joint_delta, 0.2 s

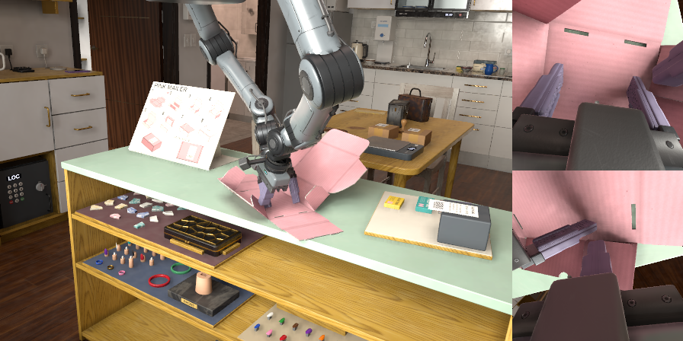R joints 9 37 -74 97 -26 -34 102, 190 -55 44, 1 41 -91, -2 -91 -41, 0. L joints 34 21 -100 77 -22 -17 30, 263 -31 20, -1 -50 -87, -100 2 0, 85. Torso joints 646. Base. Camera -425 -1088 509, 47 83 -30, 88 -48 4

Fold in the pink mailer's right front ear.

R495495496495511499492500 L496492497480504504496501 T499 B500500500
